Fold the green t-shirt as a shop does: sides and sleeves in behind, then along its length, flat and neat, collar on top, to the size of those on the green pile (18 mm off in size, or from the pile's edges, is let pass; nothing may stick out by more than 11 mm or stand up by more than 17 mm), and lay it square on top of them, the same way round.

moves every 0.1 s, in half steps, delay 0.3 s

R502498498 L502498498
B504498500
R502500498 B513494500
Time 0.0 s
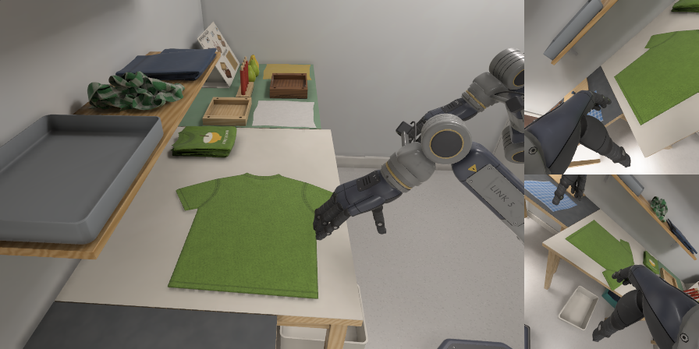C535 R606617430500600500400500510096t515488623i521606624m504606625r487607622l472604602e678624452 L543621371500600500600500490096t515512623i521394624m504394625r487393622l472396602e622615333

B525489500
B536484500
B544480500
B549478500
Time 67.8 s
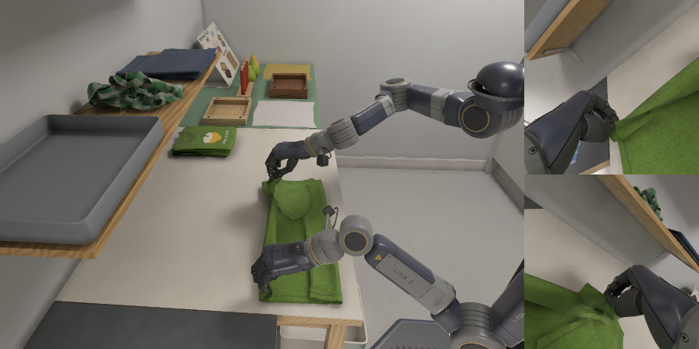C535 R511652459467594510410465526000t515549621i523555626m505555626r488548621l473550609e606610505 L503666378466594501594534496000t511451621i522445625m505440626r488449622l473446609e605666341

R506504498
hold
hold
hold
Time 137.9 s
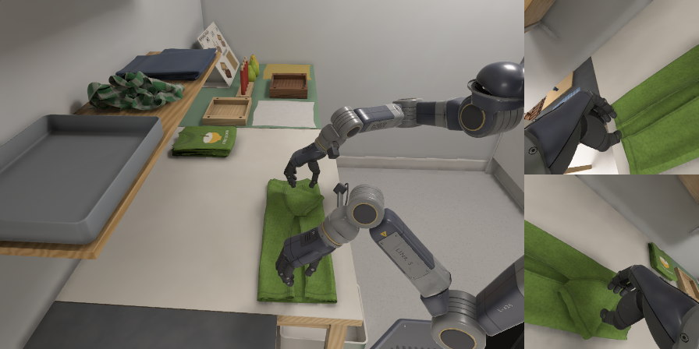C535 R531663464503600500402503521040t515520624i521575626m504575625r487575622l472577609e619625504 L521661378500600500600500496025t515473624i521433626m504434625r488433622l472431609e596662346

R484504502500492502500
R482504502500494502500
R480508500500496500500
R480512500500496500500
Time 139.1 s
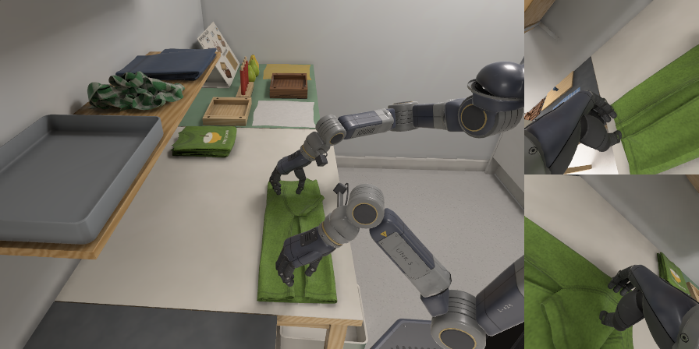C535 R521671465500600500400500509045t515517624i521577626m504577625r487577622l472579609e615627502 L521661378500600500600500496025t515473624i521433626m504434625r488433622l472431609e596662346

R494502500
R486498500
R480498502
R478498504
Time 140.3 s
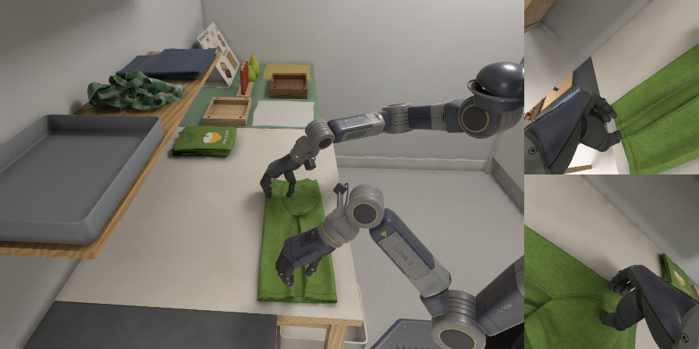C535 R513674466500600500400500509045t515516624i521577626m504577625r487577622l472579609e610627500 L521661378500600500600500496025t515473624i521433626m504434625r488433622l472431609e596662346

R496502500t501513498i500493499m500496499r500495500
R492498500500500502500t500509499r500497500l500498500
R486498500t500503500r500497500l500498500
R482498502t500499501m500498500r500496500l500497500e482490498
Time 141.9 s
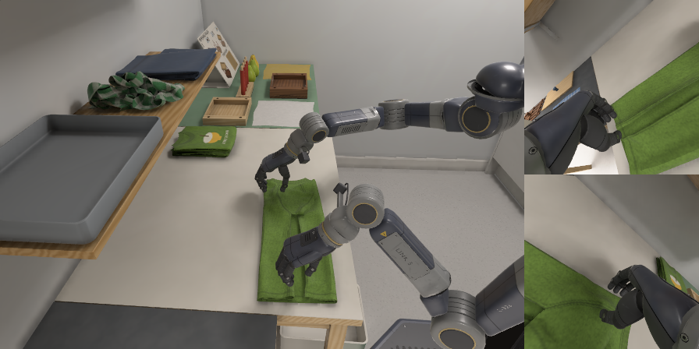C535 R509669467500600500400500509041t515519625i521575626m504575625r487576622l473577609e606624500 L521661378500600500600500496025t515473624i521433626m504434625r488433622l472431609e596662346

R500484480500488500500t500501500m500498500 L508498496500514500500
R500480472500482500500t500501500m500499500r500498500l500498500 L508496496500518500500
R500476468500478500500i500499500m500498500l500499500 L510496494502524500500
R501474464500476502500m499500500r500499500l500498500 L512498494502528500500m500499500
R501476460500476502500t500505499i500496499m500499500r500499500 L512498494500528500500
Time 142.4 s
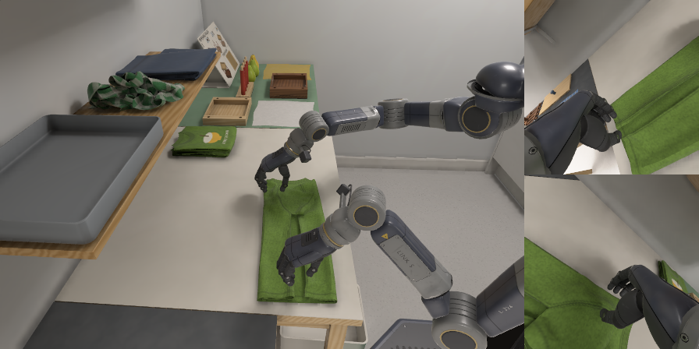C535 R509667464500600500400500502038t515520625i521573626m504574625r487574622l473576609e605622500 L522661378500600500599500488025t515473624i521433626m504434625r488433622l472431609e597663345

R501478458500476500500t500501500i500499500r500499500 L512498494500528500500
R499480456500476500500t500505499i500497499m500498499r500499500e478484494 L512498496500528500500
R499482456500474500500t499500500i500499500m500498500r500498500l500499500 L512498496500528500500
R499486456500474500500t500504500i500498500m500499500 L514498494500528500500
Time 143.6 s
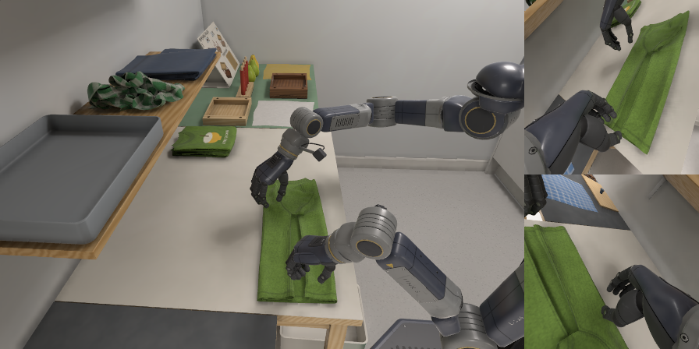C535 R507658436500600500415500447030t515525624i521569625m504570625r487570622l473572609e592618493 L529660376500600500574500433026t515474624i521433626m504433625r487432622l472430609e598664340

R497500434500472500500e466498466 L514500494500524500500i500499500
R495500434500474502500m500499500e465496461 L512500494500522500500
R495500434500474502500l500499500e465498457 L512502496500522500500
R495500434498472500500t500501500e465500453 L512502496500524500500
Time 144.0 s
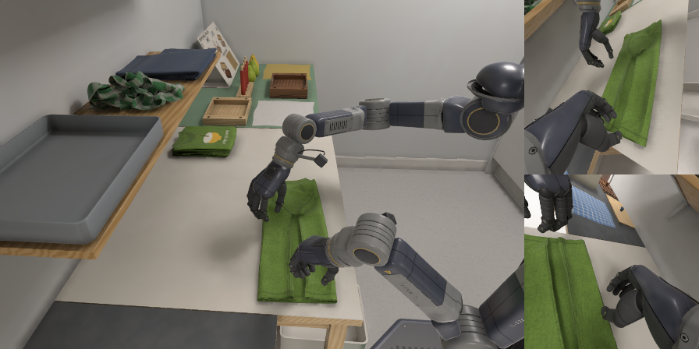C535 R506659424500600500427501432030t515524624i521569625m504570625r487570622l473572609e586618488 L531661375500600500563500422026t515474624i521433626m504433625r487432622l472430609e597663339

R497500434498472500500e465498451 L512502496500524500500
R497500434500472500500 L512502496500524500500
R497500436500472500500r500499500l500499500 L514504496500522498500
R497500438500472500500t500504499i500498499m500498499 L514504496500522498500
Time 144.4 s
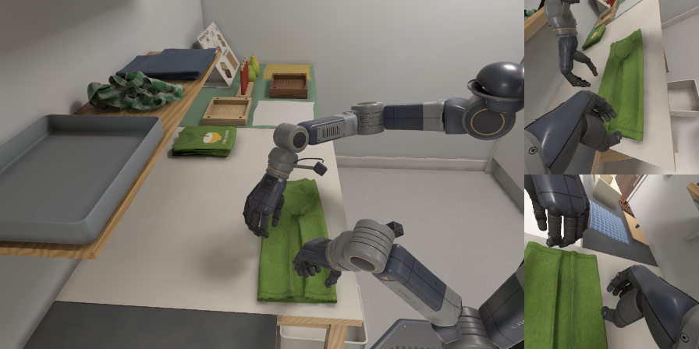C535 R505659410500600500442500418029t515524624i521569625m504569625r488569622l473572609e579617479 L534661375500600500548500412026t515474624i521432626m504433625r487432622l472430609e596663338

R497502442500472500500t500499500i500501500m500499500 L512504498500524500500
R495502444502474502500t500503500i500498500m500499500 L512504498502524502500
R497506446504476500500t500507499i500497500m500499500 L512506498504524500500
R497514448504476500500t501509498i500495499m500498499 L512512496504526500500
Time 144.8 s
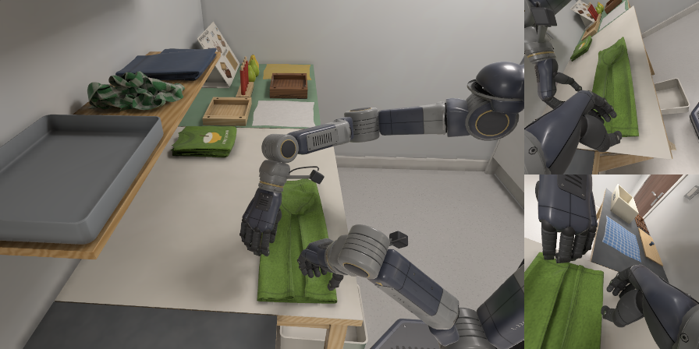C535 R503659396501600500461500408027t515526624i521568625m504569625r488569622l472571609e572616467 L536662374500600500532500405026t515474624i521432626m504433625r487432622l472430609e595663337

R497524452506476500500t500497500i500501500m500501500 L512516496506526500500
R497528458506480500500i500503501 L512518496506524500500
R499528464504482500500t499493502m500501501 L510516498506520500500
R500522474504486500500t500497501 L508514500504516500500
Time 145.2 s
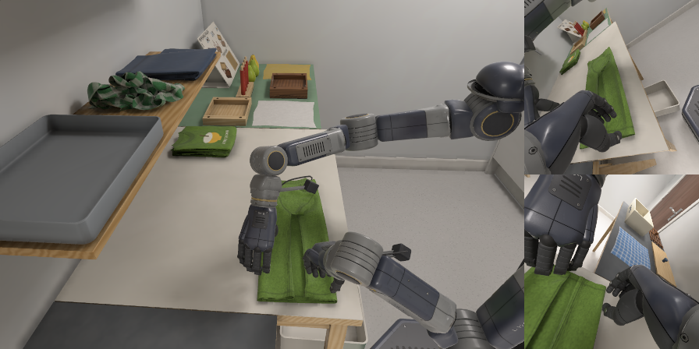C535 R502661384501600502480502402019t515532623i521565625m504567625r488569622l472571609e567614453 L538664373500600502514502401026t515474624i521432626m504433625r487432622l472430609e595663336

R500514484504492500500 L506510500504510500500
R502506492502496500500 L504504500502506500500
hold
hold
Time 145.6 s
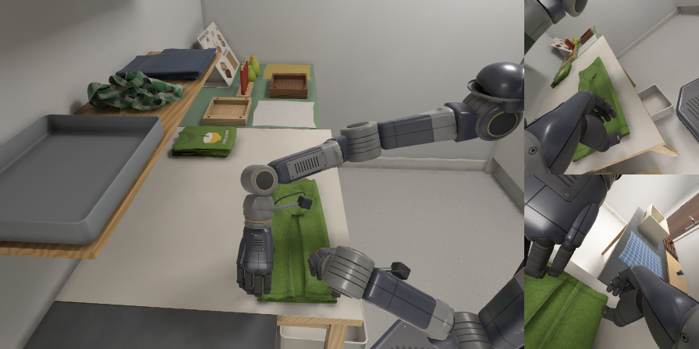C535 R501668375501600507494507400027t515526624i521568626m504568625r488569622l472571609e564613438 L540668373501600507497507400026t515474624i521432626m504433625r487432622l472430609e596663335

hold
R502498502
hold
L504498502
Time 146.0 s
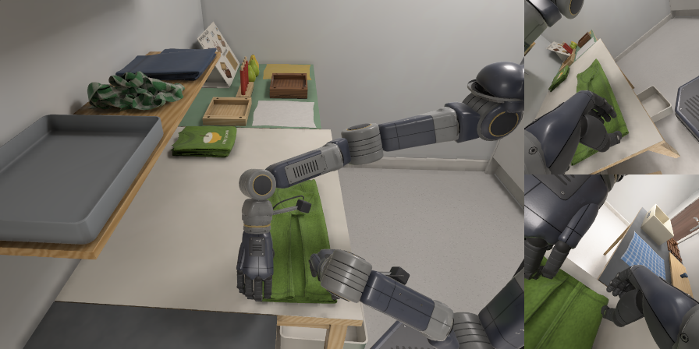C535 R501668375501600507496507400027t515526624i521568626m504568625r488569622l472571609e564613437 L540668373501600507495507400026t515474624i521432626m504433625r487432622l472430609e596663335

hold
L502498502
hold
hold
R504500500 L502502500
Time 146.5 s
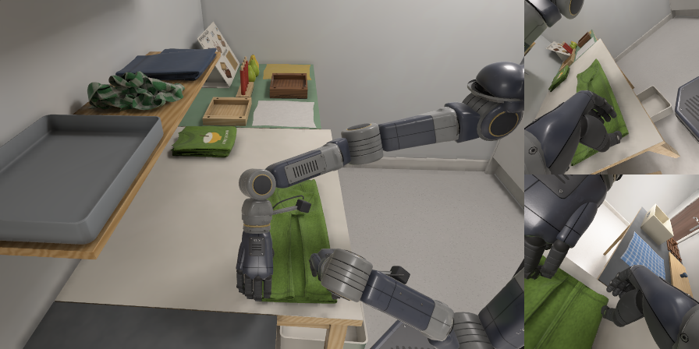C535 R501668375501600507495507400027t515526624i521568626m504568625r488569622l472571609e564613437 L540668373501600507495507400026t515474624i521432626m504433625r487432622l472430609e596663335

R504504500 L502504500
R504508502 L502510500
R502512502 L502512500
R502514502 L502514500
R504516500 L502516500
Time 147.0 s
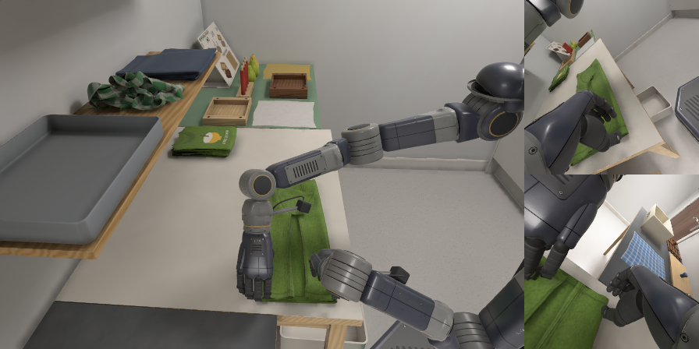C535 R501669375501600507495507400027t515526624i521568626m504568625r488569622l472571609e564613437 L540669373501600507495507400026t515474624i521432626m504433625r487432622l472430609e596663335

R504514500 L502518500
R504512500 L502514500500500502500
R504508502 L502510502
R502506502 L502506502
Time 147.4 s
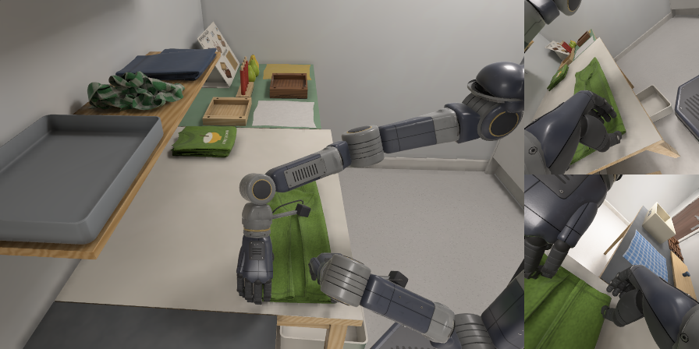C535 R501672375501600507495507400027t515526624i521568626m504568625r488569622l472571609e565614436 L540672373501600507495507400026t515474624i521432626m504433625r487432622l472430609e598664335

R502502502
hold
hold
hold
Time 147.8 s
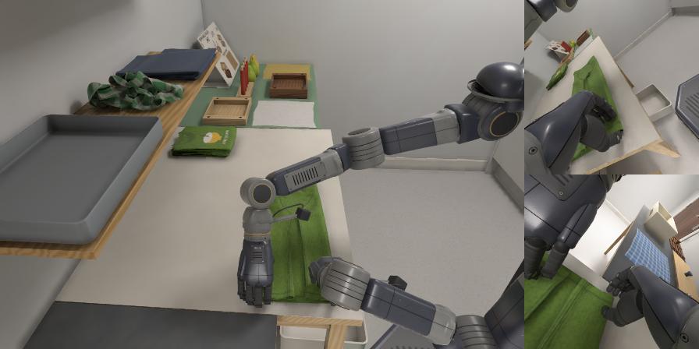C535 R501674375501600507495507400027t515526624i521568626m504568625r488569622l472571609e565615435 L540675373500600507495507400026t515474624i521432626m504433625r487432622l472430609e599665335

hold
R504498502
hold
hold
R504500502
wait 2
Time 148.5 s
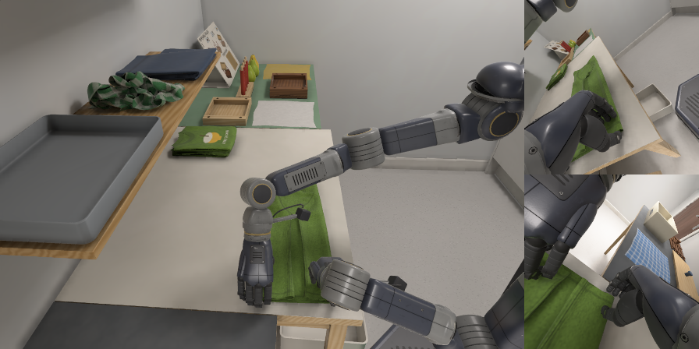C535 R501674375501600507495507400027t515526624i521568626m504568625r488569622l472571609e565615435 L540675373500600507495507400026t515474624i521432626m504433625r487432622l472430609e599665335

L502500500
R504500500 L502502500
R504504502 L502504500
R504506502 L502506502
R502506502 L502506502
R502504500 L502506500
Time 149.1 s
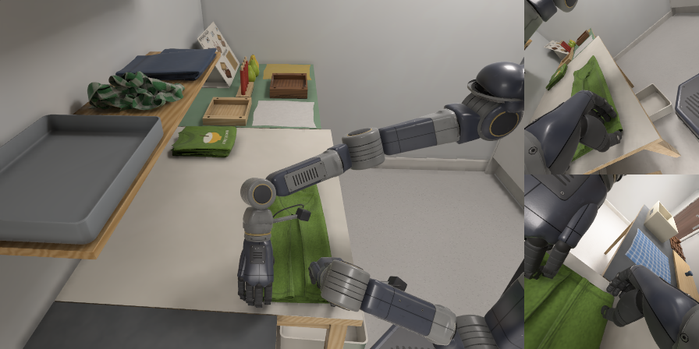C535 R501675375501600507495507400027t515526624i521568626m504568625r488569622l472571609e565616436 L540675373500600507495507400026t515474624i521432626m504433625r487432622l472430609e600665335

R504504500 L502504500
R504506502 L502506500
Ri500501500
Lm500499501
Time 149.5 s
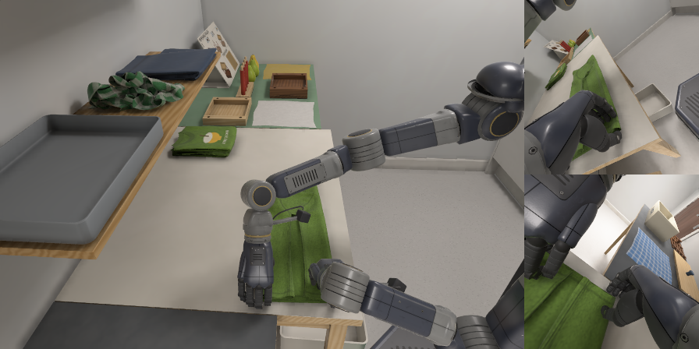C535 R501676375501600507495507400027t515525624i521567626m504568625r488569622l472571609e565616435 L540676373500600507495507400026t515474624i521432626m504433625r487432622l472430609e600665335

R502506502t499500500 Li501501499
hold
Rt500503500i500499500m500499500r500494500l500494500 L502506502t500499500i500502500r500505500l500505500
R502506504t500510498i500496499m500497499 Lt501492498i499505499m500502499r500506500l500506500
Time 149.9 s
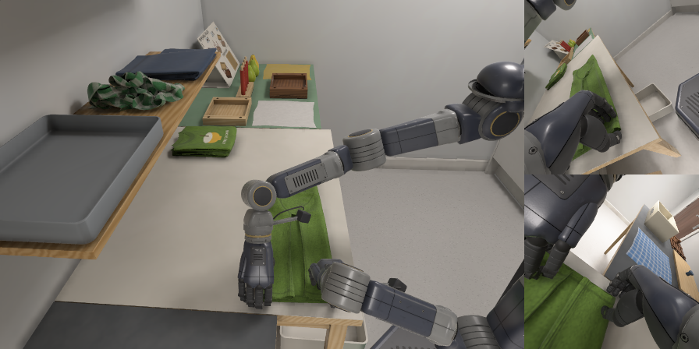C535 R501676375500600507495507400027t515525624i521567625m504568625r488569622l472571609e565616435 L540676373499600507495507400026t515473624i521432626m504433625r487432622l472430609e600665335

R504506506t501519495i500491498m500495499r500495500l500495500 L502506504t502482495i499509498m500504499
R504506506t503529489i499485495m500492497r500497500l500497500 L502504504t503472490i499514496m500507498
R504506504t504532485i499483494m500490496 L502502504t504470486i500517494m500509497r500502500l500501500
R502504504t503522489m500492497r500497500l500497500 L504504502i500514495m500508498r500503500l500502500
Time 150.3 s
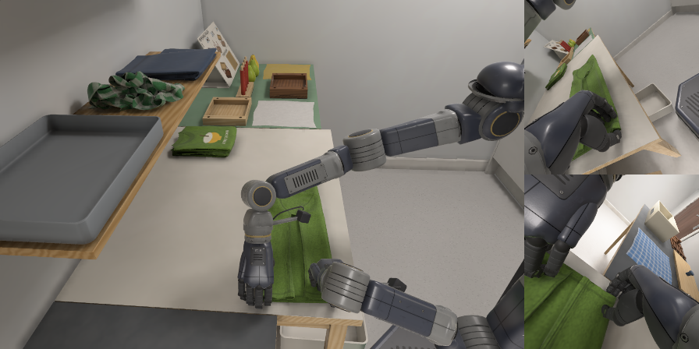C535 R501676375500600507495507400017t515533623i521563624m504565625r488563622l472565609e565616435 L540677374500600507495507400015t516466622i521437624m504435624r487437622l472436609e600665335

R502502504t503521489i500486495 L504504502t503479489i499516494m500507498r500503500l500503500
R504504504t503521489i500485495m501494499r500497500l500497500 L502504502i499517494r500503500l500503500
R504504506t503522488i499483494m501494499r500497500l500497500 L502506504t503478488i499518493m501507498r500503500l500503500
R504506506t503522488i499482493m500494498r500497500 Lt503477488i499519493l500503500
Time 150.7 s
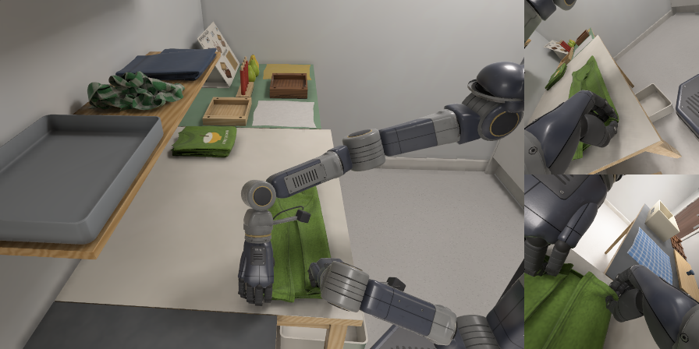C535 R501677376501600507495507400000t517545619i520559623m504558622r488560622l472562609e565617436 L540677374500600507495507400000t517454619i521440624m504441623r488440622l472437609e601665335

R502508506t503523487i499480492m500493497r500497500l500497500 L502506504t503476487m501508498r500502500
R502508508 L502506504i499520492r500502500l501502500
Rr500498500 L502506504t503475486i499521492m500509497r500502500l501502500
Rt504523487i499479492m500493498l501499500 Lr500502500
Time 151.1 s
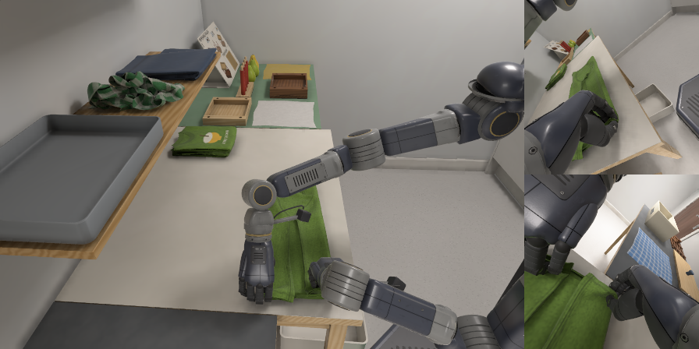C535 R501677376500600506495506400000t516547619i521560624m504556623r488557622l472559609e566617436 L541677375499600508495508400000t517454620i521440625m504442623r488443622l472441609e601665335

Li501522491l500502500
Rt504523487i498479492r500499500l500498500 L502504500t505474485m501509497r500501500
Rt504523487i496479492m501492497r500498500l500498500 Lr500501500
Rl500498500 Lt503473485i499522491r500502500l500501500
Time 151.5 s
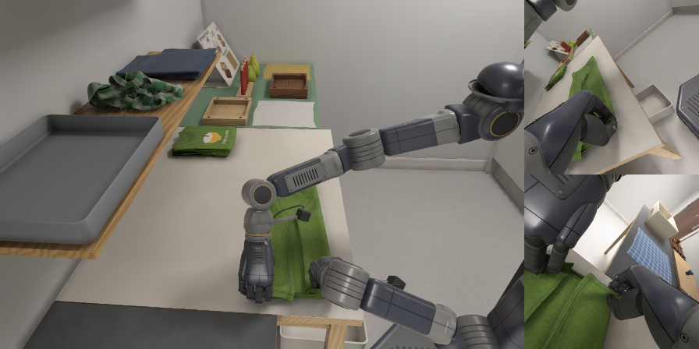C535 R501676376500600506495506400000t516548619i523559625m504555623r488554622l472557609e566617437 L541677375500600508495508400000t515454620i516441625m504443624r488446622l473443609e601665335

Rt503523487r500498500l500498500 L502506500i498523490m500509496l500501500
R504506504m501491496r500498500l500498500 Ll500501500
Rt504522487 Lt502472484r500501500l500501500
Rm501490496r500498500l500499500 Ll500501500
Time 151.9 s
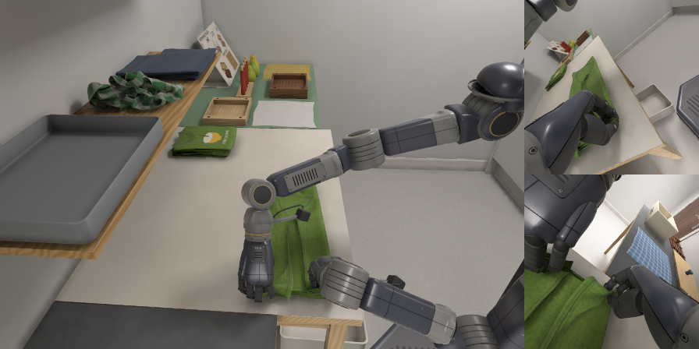C535 R501677377500600506495506400000t516551618i529553624m504554624r488553622l472554609e566617437 L540677375499600508495508400000t519454621i522441626m504444624r488447622l472445609e600665335

Rm501490495 Lr500501500
Rt504522486m501489495l500499500 Lm501509497l500501500
R504506504 Li496524490
R504502504500500500500m500489495 L502500500498500498500m501509496
R504494506i490483492 L502494502t501471483r500501500l500501500
R504482506498500502500 L502484504496500500500i497525489m501509496
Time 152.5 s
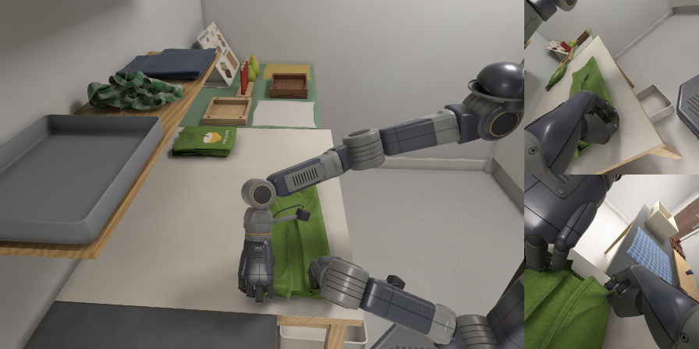C535 R501676377500600507495507400000t516552619i530554624m505555625r487550622l472552609e566617437 L540677375499600508495508400000t519454621i523441626m503446624r487448622l472447609e600665335

R504470508496502502500 L504472506496500500500r500501500
R504464512494504500500i491482492 L504462510496498500500r500501500l500501500
R504460516494504500500 L504460516496498500500t502470482r500501500
R504460522492502500500i493480491 L504462522494498500500r500501500
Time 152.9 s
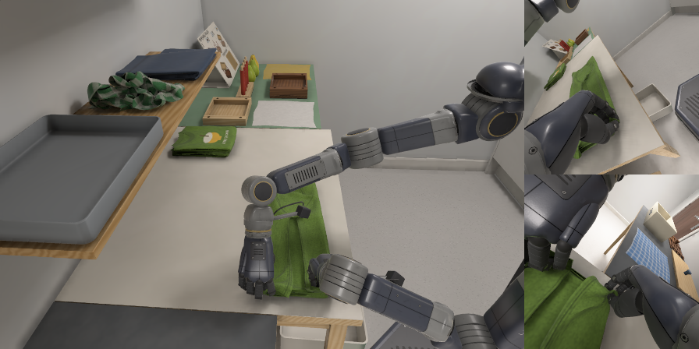C535 R501674378500600505495505400000t515552619i529554625m504555625r487550622l472552609e566617439 L540674376500600505495506400000t519454621i523441626m503447624r487449622l472448609e599665335

R504462526492502502500t506522487i496477490 L504462526494496500500
R504466530492504502500i497476489 L504466530496496500500i496526489m501509496
R504468534492504500500m502488494r500499500l500499500 L504468530496496500500
R504470534492504500500t507523486 L502470532496496500500t502469482i496526488r500501500l500501500
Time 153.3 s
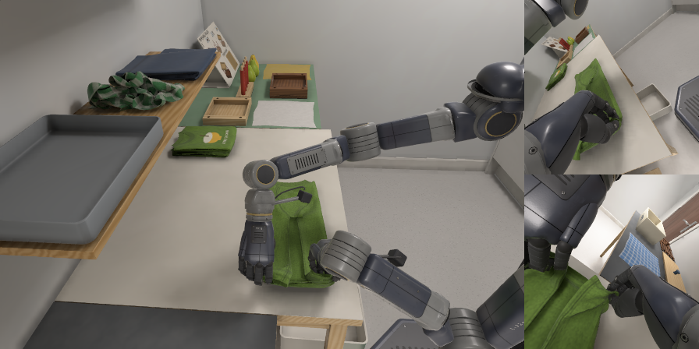C535 R502665382500600500492500400000t513553618i521558626m503555626r487550622l472552609e566617448 L541665380500600501498501400000t519454622i523441626m503447624r487450622l472448609e593662338

R504472532492504500500t506523486e508496534 L502472532496496500500t502468481
R506476534494504500500m501487493 L504476534496496500500i497526488
R503476536494504502500 L503476536496496500500
R503476538494504502500 L503476536496496500500
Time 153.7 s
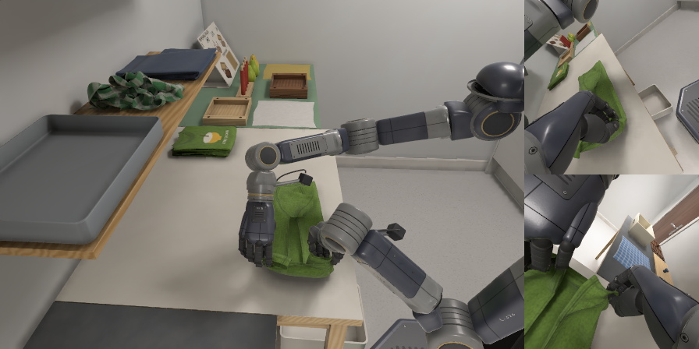C535 R502659389499600494489493401000t514553619i523558626m504556626r487549622l472551609e568617457 L541659387501600498501498400000t519454622i523442627m503449624r487451622l472449609e588659341

R503478538494504500500 L503478538496496500500
R503480540494504500500 L503480540496494500500
R503482540494506500500 L503482540496494500500
R503484538494506502500 L503484538496496502500
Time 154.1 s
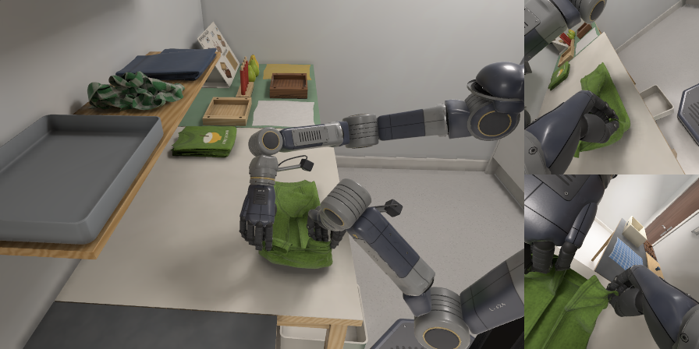C535 R502654396498599490487490401000t514553619i523558626m503556626r487549622l472551609e570618462 L541654394501600495503495400000t518454622i521442627m503449624r487451622l472449609e585656344

R504488534494504502500 L502486534496496502500
R502490528 L504490528
R502492520498502500500 L502494518498498500500
L502496508
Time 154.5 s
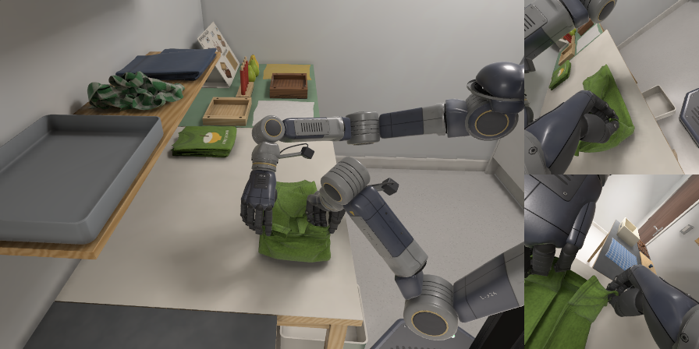C535 R502651405497599485483485403000t514553619i523558626m503556626r487549622l472551609e573619469 L541651402501600492507492401000t518454622i521442627m503449624r487451622l472449609e582653349

R502498502 L502498502
hold
hold
hold
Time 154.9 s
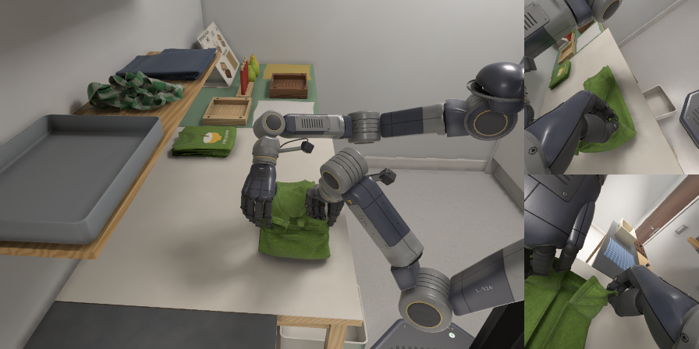C535 R502650408497599483482483403000t514553619i523558626m503556626r487549622l472551609e575620471 L541649406501600490508490401000t518454622i521442627m503449624r487451622l472449609e580651352

hold
hold
R502500496 L502498496
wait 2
R502498498
hold
R502498500 L502500502
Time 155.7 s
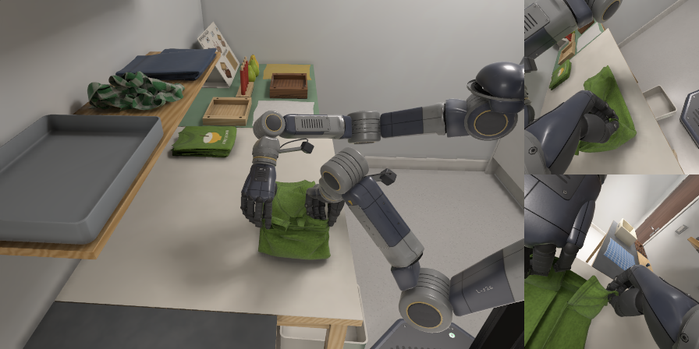C535 R502650408497599484482483403000t514553619i523558626m503556626r487549622l472551609e575620471 L541649406501600490508490401000t518454622i521442627m503449624r487451622l472449609e580651351

R502496506 L502498508
R502494516498502500500e502492510 L504494514500498500500
R502492526 L504492524
R504492532496504502500 L504494532498498500500
R503492536496504502500 L503494538498496500500
R501492540496504500500 L503494542498496500500
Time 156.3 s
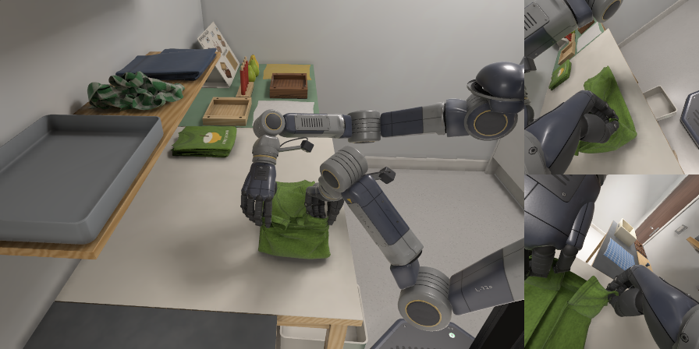C535 R502649410497598483482483403000t514553619i523558626m503556626r487549622l472551609e575619472 L542649407501600490509490401000t518454622i521442627m503449624r487451622l472449609e580650352

R501494542496504500500 L503494542498496500500
R503496542496504502500 L503496540498496500500
R503496540496504502500 L501496540500496502500
R503498540496504500500 L503496542500496502500
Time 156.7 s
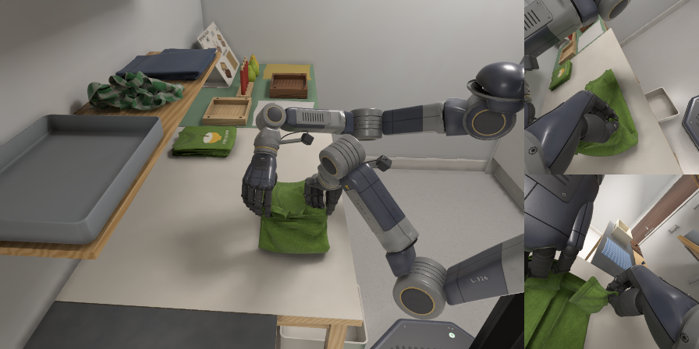C535 R502648418496598480479480404000t514553619i523558626m503556626r487549622l472551609e578620476 L542648416502599489511489401000t518454622i521442627m503449624r487451622l472449609e579647357

R503498540496504500500 L503498540498496500500
R501498540496504502500e512498516 L503500540498496500500
R501498540496506502500 L503498540500496500500
R503500540496506500500 L503500540500496500500
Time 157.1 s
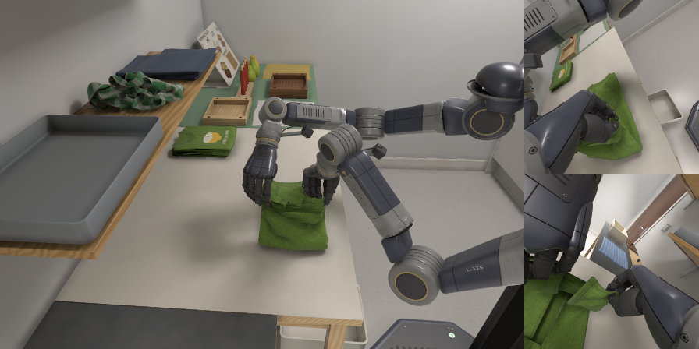C535 R503647427494597477477476406000t514553619i523558626m503556626r487549622l472551609e581621480 L542647425502599488514488402000t518454622i521442627m503449624r487451622l472449609e578644362

R503504540496504502500 L503502540500494500500
R503506540496506502500 L503506538500494502500
R503508540494506502500 L503508540500494502500
R503510540494506502500 L503512540502494500500
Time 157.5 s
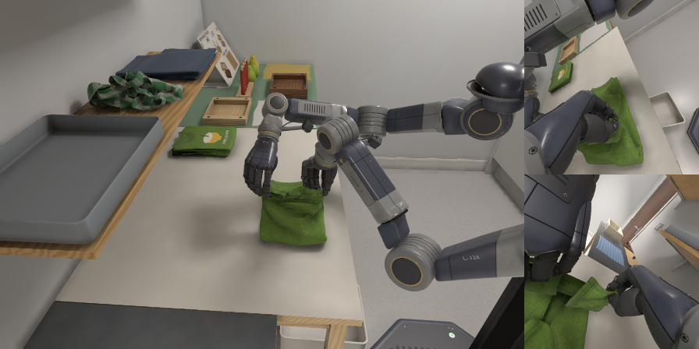C535 R503647436493596474473473408000t514553619i523558626m503556626r487549622l472551609e584622484 L542648434503599486517486402000t518454622i521442627m503449624r487451622l472449609e577640367

R501514540496506502500 L503512538502494500500
R501514540496506502500 L503512536500494500500
R503512538496506502500 L503512538500494500500
R503514536496504502500e506496508 L503514538502494502500
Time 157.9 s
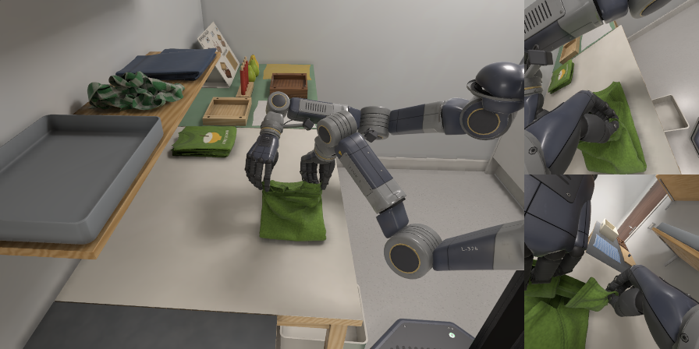C535 R503649445490595470470469410000t514553619i523558626m503556626r487549622l472551609e588624486 L542650444503599486521486403000t518454622i521442627m503449624r487451622l472449609e578638371

R503516538498504500500 L503516536502494502500
R503516536500504500500 L504516534500494500500
R502516530500504502500 L504516530500496500500
R502514524 L504514524502496500500
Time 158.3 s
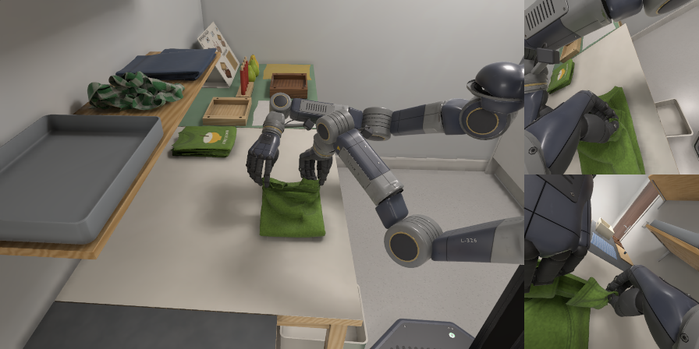C535 R503653454488594467467465412000t514553619i523558626m503556626r487549622l472551609e590625488 L543653452504599487525486404000t518454622i521442627m503449624r487451622l472449609e579635375

R502510516500502500500 L504510516
R502504510 L502504510500498502500
L502502502
hold
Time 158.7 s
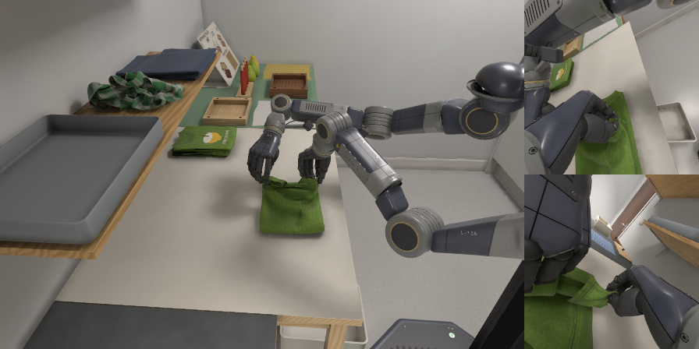C535 R503657462486593467465464413000t514553619i523558626m503556626r487549622l472551609e591625488 L543657460505599487528486405000t518454622i521442627m503448624r487451622l472449609e581632379

hold
hold
hold
hold
